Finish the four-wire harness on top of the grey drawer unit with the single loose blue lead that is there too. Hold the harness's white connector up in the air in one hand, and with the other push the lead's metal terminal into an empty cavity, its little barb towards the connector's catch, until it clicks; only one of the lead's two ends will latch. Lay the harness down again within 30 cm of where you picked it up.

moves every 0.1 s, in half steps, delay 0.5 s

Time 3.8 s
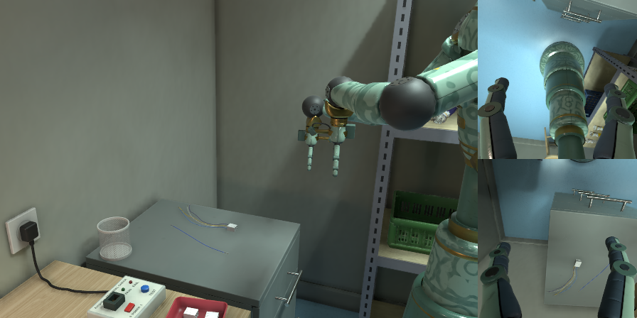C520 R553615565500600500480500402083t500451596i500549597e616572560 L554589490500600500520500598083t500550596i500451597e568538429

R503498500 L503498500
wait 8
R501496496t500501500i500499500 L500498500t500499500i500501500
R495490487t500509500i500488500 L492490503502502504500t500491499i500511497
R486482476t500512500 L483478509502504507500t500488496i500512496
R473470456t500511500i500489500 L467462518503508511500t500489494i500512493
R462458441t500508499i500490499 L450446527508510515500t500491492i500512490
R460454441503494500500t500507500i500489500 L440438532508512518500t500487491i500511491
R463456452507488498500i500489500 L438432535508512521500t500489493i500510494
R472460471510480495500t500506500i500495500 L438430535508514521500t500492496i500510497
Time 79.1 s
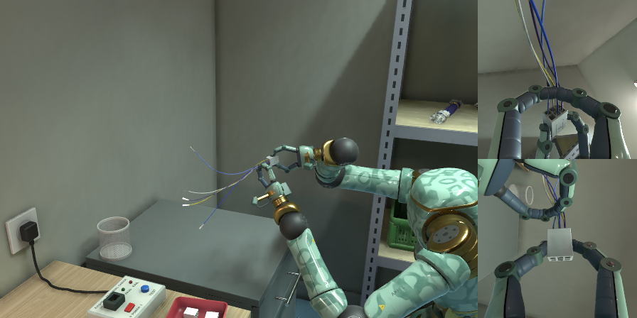C520 R521593509402517509482403486014t500489595i500514595e568621557 L511594505454432557525428435000t500503586i500497587e560657435

hold
hold
hold
hold
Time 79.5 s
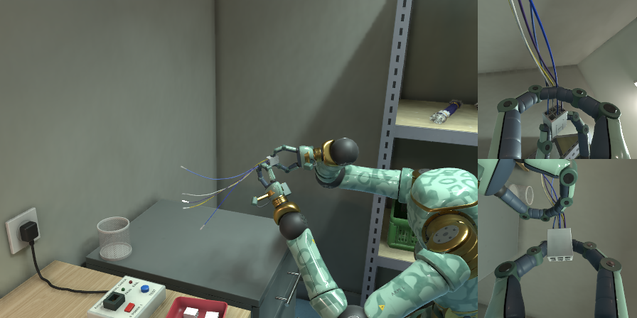C520 R521593509402517509482403486014t500489595i500514595e568621557 L511594505454432557524428435000t500503586i500497587e560657435

hold
hold
hold
L509496503
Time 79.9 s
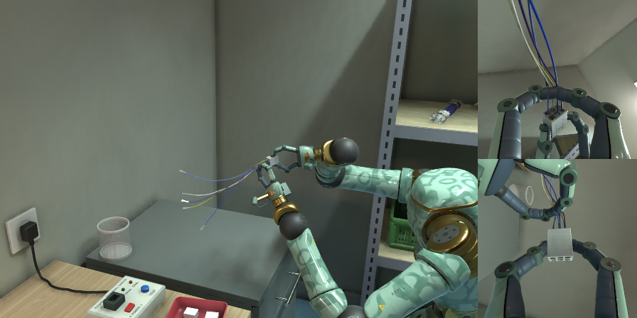C520 R521593509402517509482403486014t500489595i500514595e568621557 L511594505454432557524428435000t500503586i500497587e560657435

L513496504
L514496505
L512496505
L507496504
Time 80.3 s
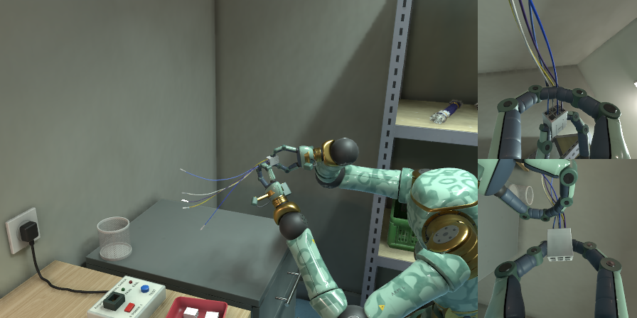C520 R521593509402517509482403486014t500489595i500514595e568621557 L511594505454432557524428435000t500503586i500497587e560657435

L506496503
hold
hold
hold
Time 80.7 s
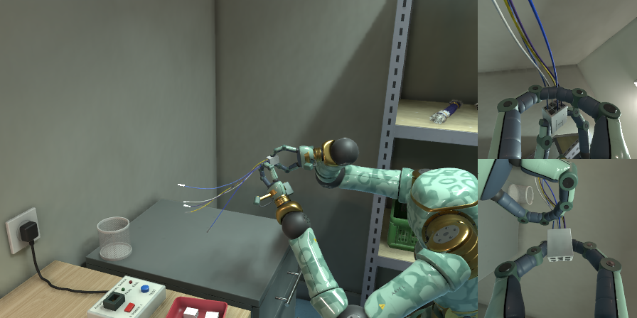C520 R521593509402517509482403486014t500489595i500514595e568621557 L513594505454432557524428435000t500503586i500497587e559656434

hold
hold
hold
hold
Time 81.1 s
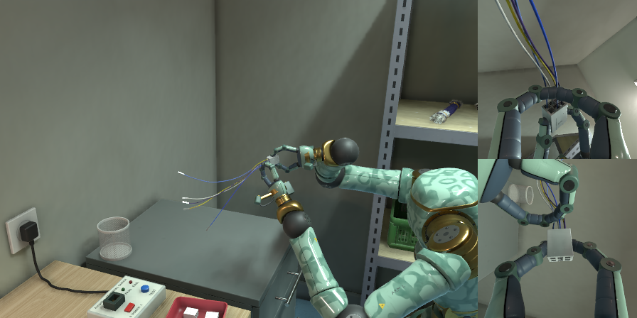C520 R521593509402517509482403486014t500489595i500514595e568621557 L513594506454432557524428435000t500503586i500497587e559655434

hold
hold
hold
L507496504
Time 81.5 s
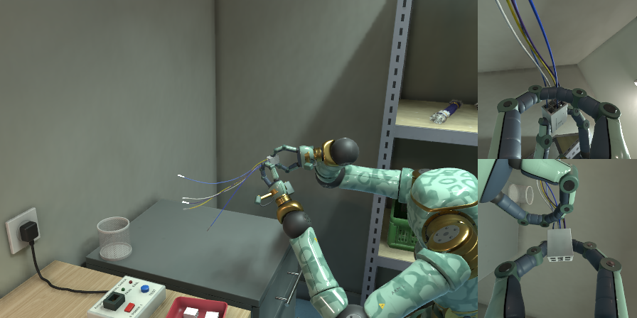C520 R521593509402517509482403486014t500489595i500514595e568621557 L513594506454432557524428435000t500503586i500497587e559655434

L510496507
L510494507
L512494505
L513494507
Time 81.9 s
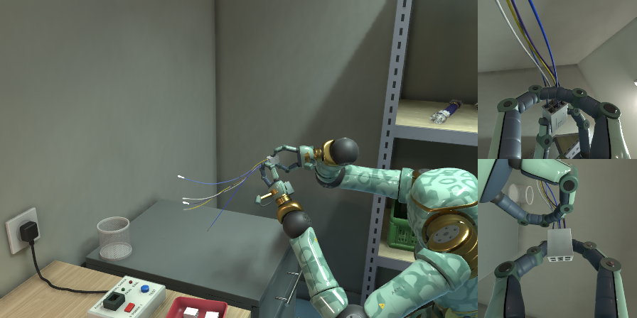C520 R521593509402517509482403486014t500489595i500514595e568621557 L513594506454432557524428435000t500503586i500497587e559655434

L513494507
hold
hold
hold
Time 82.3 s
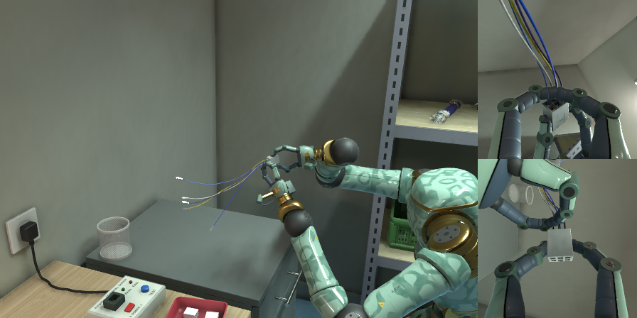C520 R521593509402517509482403486014t500489595i500514595e568621557 L515593507454432557524428435000t500503586i500497587e559654433

hold
hold
hold
hold
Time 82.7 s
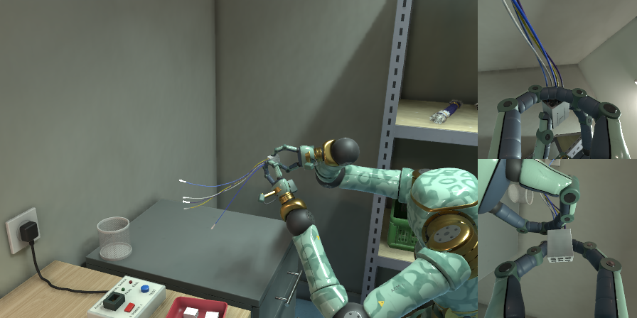C520 R521593509402517509482403486014t500490595i500515595e568621557 L515593507454432557525428435000t500503586i500497587e558654433

hold
hold
hold
hold
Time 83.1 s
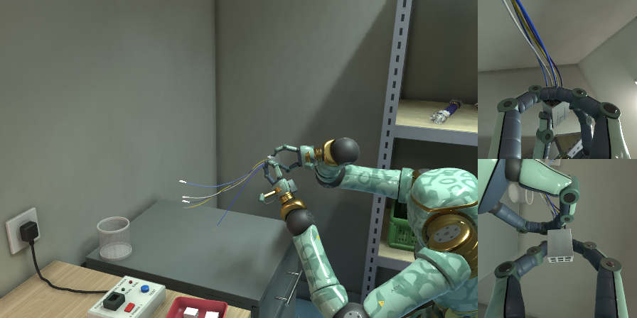C520 R521593509402517509482403486014t500490595i500515595e568621557 L515593507454432557525428435000t500503586i500497587e558654433

hold
hold
L509496505
L510496507
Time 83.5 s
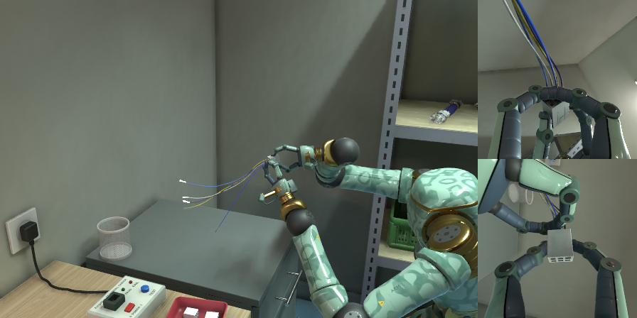C520 R521593509402517509482403486014t500490595i500515595e568621557 L515593507454432557525428435000t500503585i500497587e558654433

L513494507
hold
L510494504
hold
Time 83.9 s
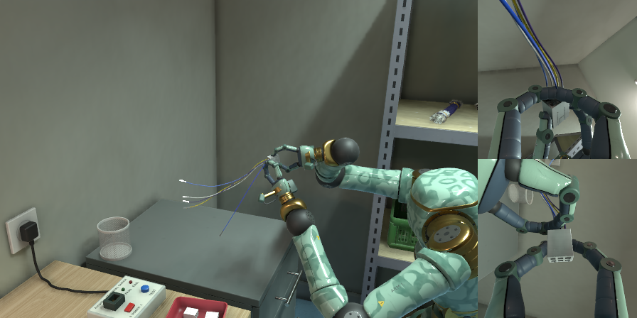C520 R521593509402517509482403486014t500490595i500515595e568621557 L515593507454432557525428435000t500503585i500497587e558654433

hold
hold
hold
hold
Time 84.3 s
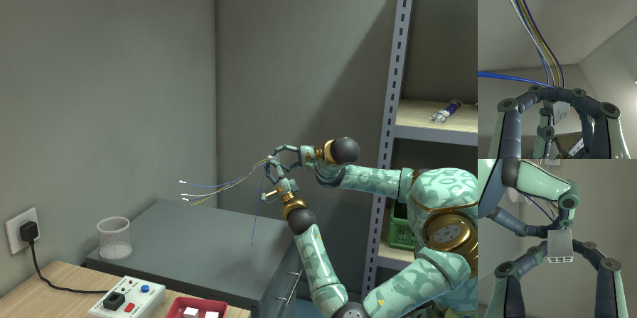C520 R521593509402517509482403487014t500490595i500515595e568621557 L517593508454432557524428435000t500503585i500497586e558653433

hold
hold
hold
hold
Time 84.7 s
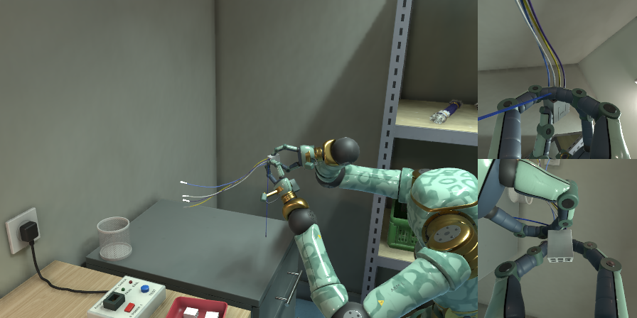C520 R521593510402517509482403487014t500490595i500515595e568621557 L517593508454432557524428435000t500503585i500497586e558653433

hold
hold
hold
hold
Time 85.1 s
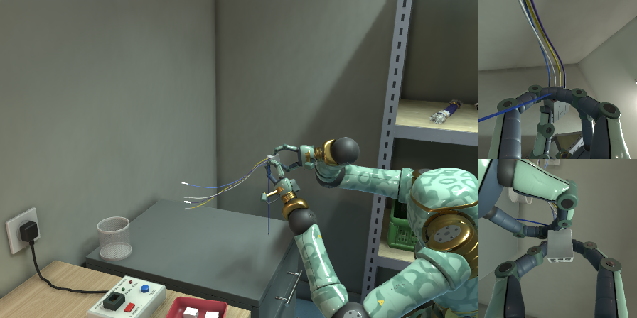C520 R521593510402517509482403487014t500490595i500515595e568621557 L517593508454432557524428435000t500503585i500497586e558653433

hold
L501496501
L496496499
L494496497
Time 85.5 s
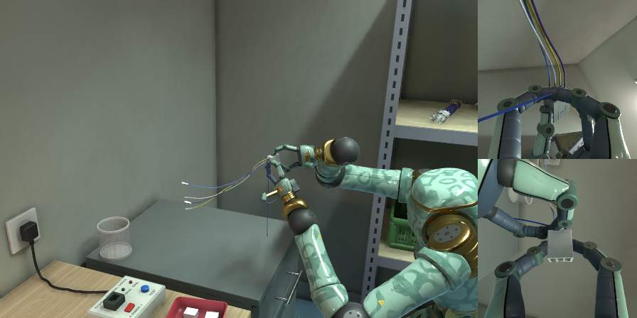C520 R521593510402517509482403487014t500490595i500515595e568621557 L517593508454432557524428435000t500503585i500497586e558653433

L494498495
Rt500530476 L493500493
L493498493
L496498496
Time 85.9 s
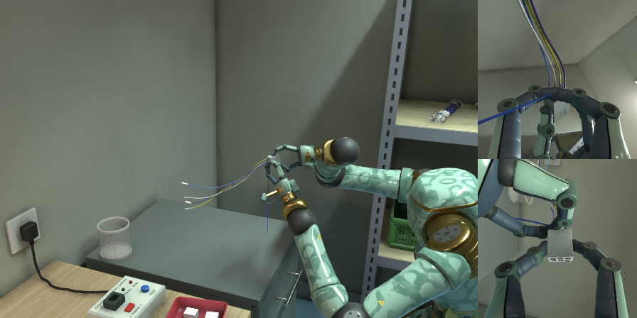C520 R521593509402517509482403487014t500490595i500515595e568621557 L516593508454432557524428435000t500503585i500497586e558654433

hold
Lt500491493i500515488
Lt500494495i500512492
hold
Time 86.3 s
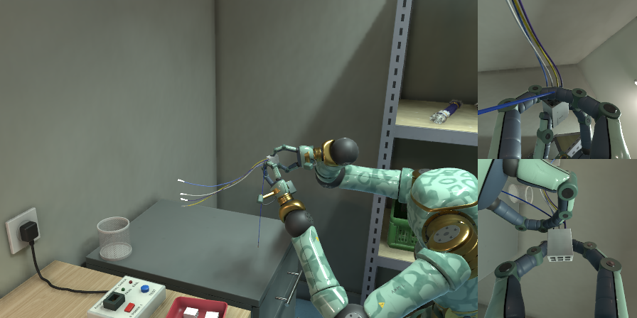C520 R521593509402517509482403487014t500490595i500515595e568621557 L514594506454432557524428435000t500503585i500497586e559655433

hold
Lt500493495
hold
hold
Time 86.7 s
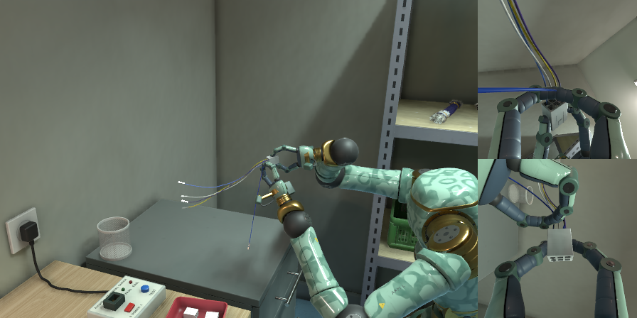C520 R521593509402517509482403486014t500490595i500515595e568621557 L514594506454432557524428435000t500503585i500497587e559655433

hold
hold
hold
hold
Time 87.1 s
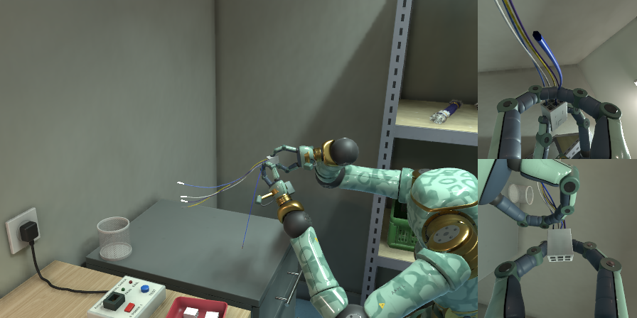C520 R521593509402517509482403486014t500490595i500515595e568621557 L514594506454432557524428435000t500503586i500497587e559655433

hold
hold
hold
L500498500
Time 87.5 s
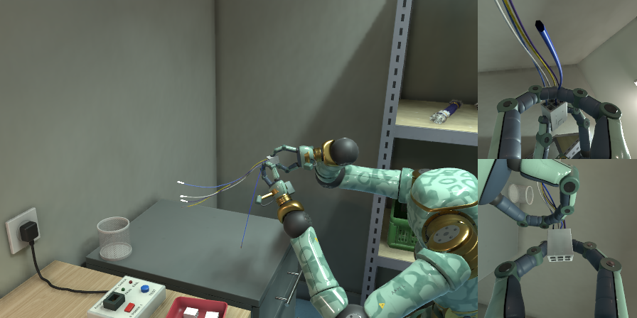C520 R521593509402517509482403486014t500490595i500515595e568621557 L514594506454432557524428435000t500503586i500497587e559655433

L494498497
L491498497
L493498496
L497498497
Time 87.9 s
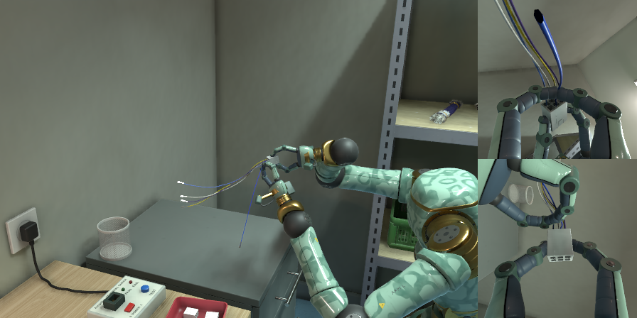C520 R521593509402517509482403486014t500490595i500515595e568621557 L514594506454432557524428435000t500503586i500497587e559655433

hold
Lt500491494i500513490
Lt500490493i500515489
Lt500490492i500516487
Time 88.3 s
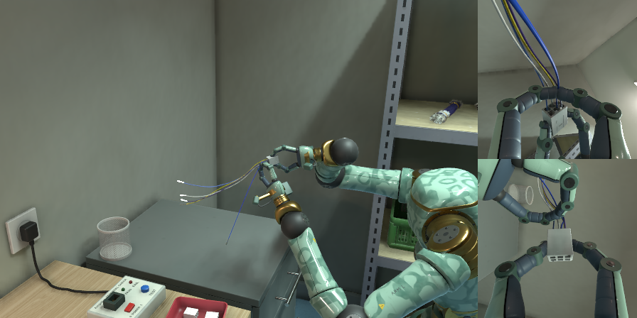C520 R521593509402517509482403486014t500490595i500515595e568621557 L512594505454432557524428435000t500504586i500497587e559656435

Lt500489491i500517486
Lt500488490i500518484
Lt500488489i500519483
hold
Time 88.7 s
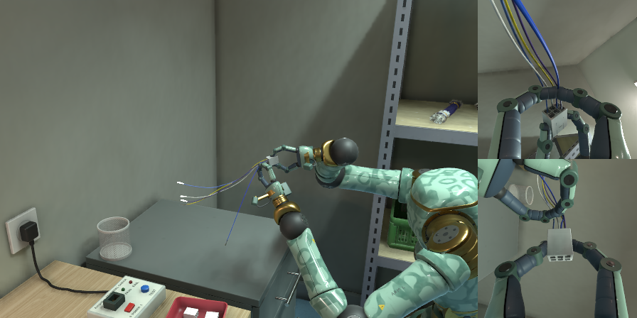C520 R521593509402517509482403486014t500490595i500515595e568621557 L511594505454432557524428435000t500503586i500497587e559657435

hold
hold
hold
hold
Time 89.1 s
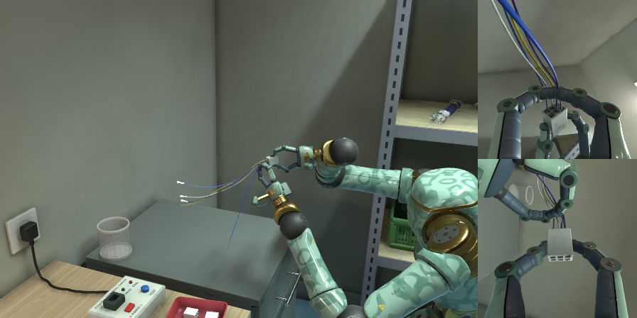C520 R521593509402517509482403486014t500490595i500515595e568621557 L511594505454432557524428435000t500503586i500497587e559657435

L500496500
L496498499
L494500497
L494498497
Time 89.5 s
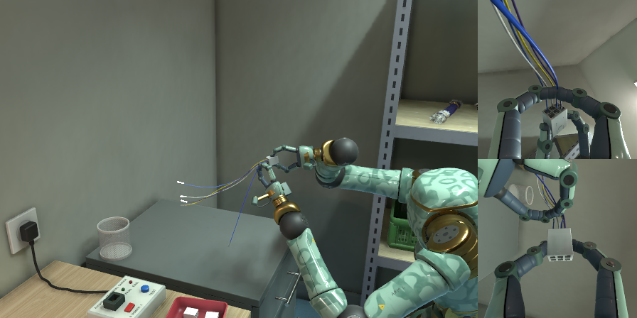C520 R521593509402517509482403486014t500490595i500515595e568621557 L511594505454432557524428435000t500503586i500497587e559657435

L497498497
hold
hold
hold
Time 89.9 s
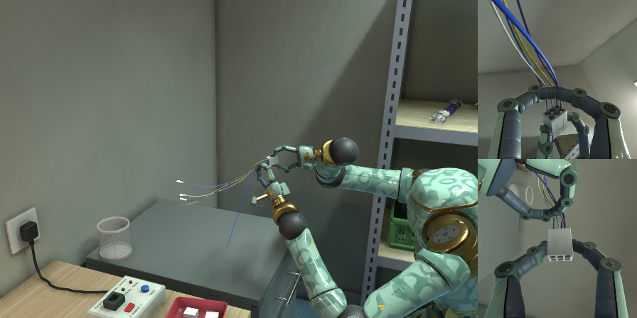C520 R521593509402517509482403486014t500490595i500515595e568621557 L511594505454432557524428435000t500503586i500497587e560657436

hold
hold
hold
L506496500
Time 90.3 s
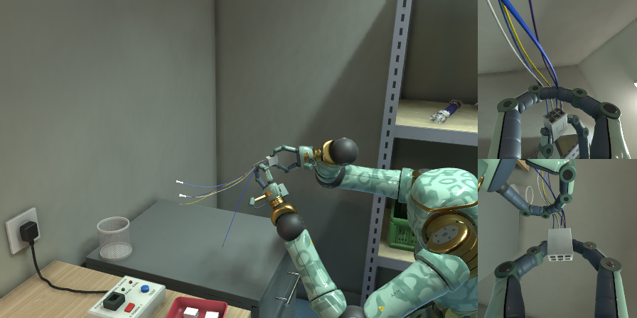C520 R521593509402517509482403486014t500490595i500515595e568621557 L510594504454432557524428435000t500503586i500497587e560659437

L508498500
L508498500
L506498500
L506498500
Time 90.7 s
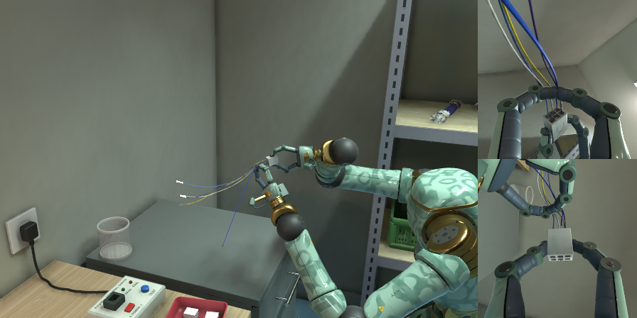C520 R521593509402517509482403486014t500490595i500515595e568621557 L510594504454432557524428435000t500503586i500497587e560659437

hold
hold
hold
hold
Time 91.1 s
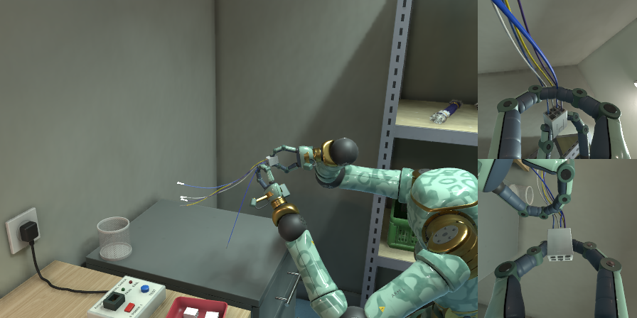C520 R521593509402517509482403486014t500490595i500515595e568621557 L511595504454432557524428435000t500503586i500497587e560658436

hold
hold
hold
L506496503
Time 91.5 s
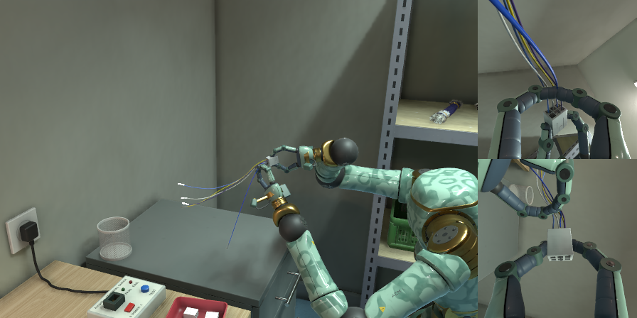C520 R521593509402517509482403486014t500489595i500515595e568621557 L511595504454432557524428435000t500503586i500497587e560658436

L509496503
L510496504
L510494504
L509494503
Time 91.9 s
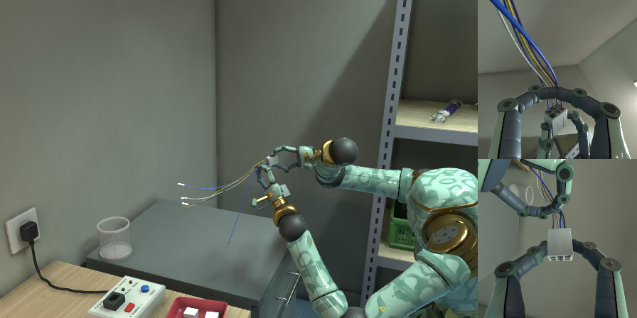C520 R521593509402517509482403486014t500489595i500515595e568621557 L511595504454432557524428435000t500503586i500497587e560658436

Lt500491493i500515488
L504498501t500493495i500512492
hold
hold
